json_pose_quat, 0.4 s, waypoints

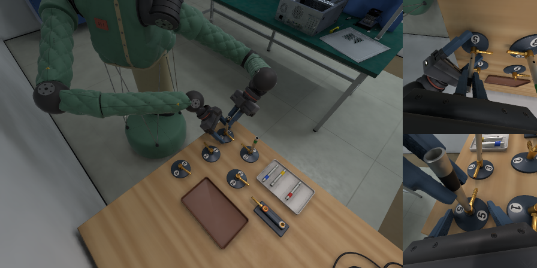R 432 594 17, 14 73 -67, 98 -19 0, 78. L 427 601 104, 45 -46 -76, 72 69 0, 12. Camera 947 575 735, -56 -10 -82, -20 98 2
{"right": {"position": [0.432, 0.594, 0.017], "rotation": [0.259, -0.706, -0.581, -0.313], "gripper": 0.078}, "left": {"position": [0.427, 0.601, 0.104], "rotation": [0.317, 0.367, 0.864, -0.134], "gripper": 0.012}}

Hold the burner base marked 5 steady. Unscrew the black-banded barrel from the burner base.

{"right": {"rotation": [0.259, -0.706, -0.581, -0.312], "gripper": 0.069}, "left": {"position": [0.427, 0.601, 0.106], "rotation": [0.317, 0.367, 0.864, -0.133], "gripper": 0.000}}
